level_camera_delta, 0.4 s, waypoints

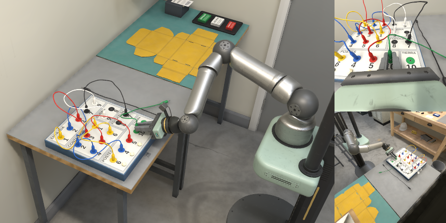R -48 1214 1254, -86 41 31, 33 0 94, 11. Camera 1284, 4 67 74, 100 -6 0

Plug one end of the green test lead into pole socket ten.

R502522499499500497489
